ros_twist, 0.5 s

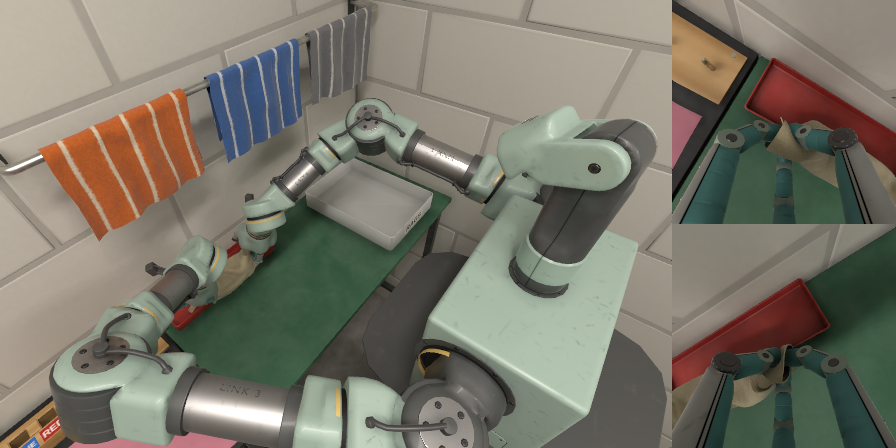R 623 30 905, 48 -8 -87, -78 -50 -38, 3, tips 0 -10 143, 6 3 142, -10 5 143. L 623 222 902, 47 7 -88, 78 -49 38, 5, tips 0 11 144, 8 -4 142, -9 -5 143. Base. Camera 49 362 1625, 45 -53 -72, -78 -62 -3

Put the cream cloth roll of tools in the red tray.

right_twist: {linear: {x: 0.062, y: -0.004, z: -0.002}, angular: {x: 0.01, y: -0.10, z: 0.00}}
right_gripper: {position: 0.025}
right_thumb: {thumb_x: 0.000, thumb_y: 0.000, thumb_z: 0.000}
right_index: {index_x: 0.000, index_y: 0.000, index_z: 0.000}
right_middle: {middle_x: 0.000, middle_y: 0.000, middle_z: 0.000}
left_twist: {linear: {x: 0.063, y: -0.004, z: -0.001}, angular: {x: -0.01, y: -0.12, z: 0.00}}
left_gripper: {position: 0.023}
left_thumb: {thumb_x: 0.000, thumb_y: 0.000, thumb_z: 0.000}
left_index: {index_x: 0.000, index_y: 0.000, index_z: 0.000}
left_middle: {middle_x: 0.000, middle_y: 0.000, middle_z: 0.000}
cmd_vel: {linear: {x: 0.000, y: 0.000}, angular: {z: 0.000}}
